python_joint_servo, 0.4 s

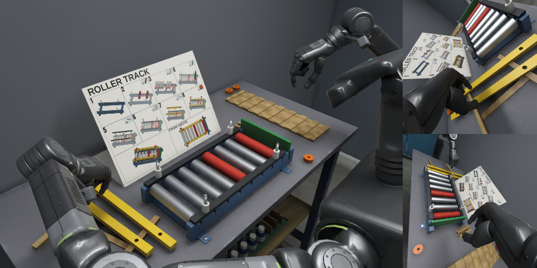R joints 126 75 -70 109 117 -82 -4, 430 -279 244, 8 11 -99, 66 74 14, 13, tips 15 27 125, 15 66 125, 7 43 74, -10 40 66, -21 39 59. L joints 118 58 -97 71 128 -74 -76, 602 342 90, 23 2 -97, -14 99 -1, 17, tips 15 -24 124, 15 -69 125, 7 -43 74, -10 -40 66, -21 -39 59. Torso joints 144. Base. Camera 1 607 693, 57 -60 -56, -72 -70 2
right.servo_j([2.203, 1.308, -1.227, 1.898, 2.048, -1.435, -0.077])
right.gripper.move(0.013)
right.move_thumb(0.015, 0.027, 0.125)
right.move_index(0.015, 0.066, 0.125)
right.move_middle(0.007, 0.043, 0.074)
right.move_ring(-0.010, 0.040, 0.066)
right.move_little(-0.021, 0.039, 0.059)
left.servo_j([2.061, 1.010, -1.689, 1.230, 2.225, -1.297, -1.323])
left.gripper.move(0.017)
left.move_thumb(0.015, -0.024, 0.124)
left.move_index(0.015, -0.069, 0.125)
left.move_middle(0.007, -0.043, 0.074)
left.move_ring(-0.010, -0.040, 0.066)
left.move_little(-0.021, -0.039, 0.059)
torso.move(0.144)
base.move(0.000, 0.000, 0.000)

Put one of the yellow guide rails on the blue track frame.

right.servo_j([2.271, 1.302, -1.243, 1.631, 2.106, -1.563, -0.300])
right.move_middle(0.006, 0.044, 0.074)
left.servo_j([2.019, 0.971, -1.722, 1.189, 2.239, -1.255, -1.406])
